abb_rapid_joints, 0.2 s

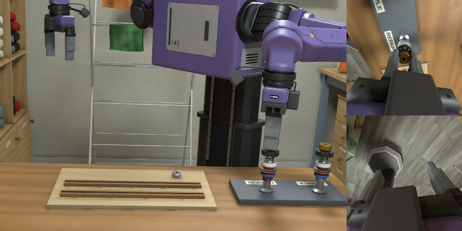R joints 169 -16 -24 131 41 -57 -25, 362 -340 219, 0 0 -100, 0 -100 0, 94. L joints 114 102 65 122 -59 -111 172, 365 443 127, 0 0 -100, 91 41 0, 24. Torso joints 761. Base. Camera 1221 926 420, -72 -65 -25, -68 73 5
T_ROB_R: MoveAbsJ [169.4,-16.3,-24.5,131.2,41.1,-56.7,-25.2], vmax, fine, tool0;
T_ROB_R: g_MoveTo 94.0;
T_ROB_L: MoveAbsJ [114.1,102.4,64.7,122.2,-58.7,-111.4,171.7], vmax, fine, tool0;
T_ROB_L: g_MoveTo 24.2;
Set_torso [761.4];
Set_base [0.0,0.0,0.0];

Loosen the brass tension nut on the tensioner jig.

T_ROB_L: MoveAbsJ [114.3,102.4,64.5,122.2,-58.7,-111.5,167.7], vmax, fine, tool0;
T_ROB_L: g_MoveTo 36.2;
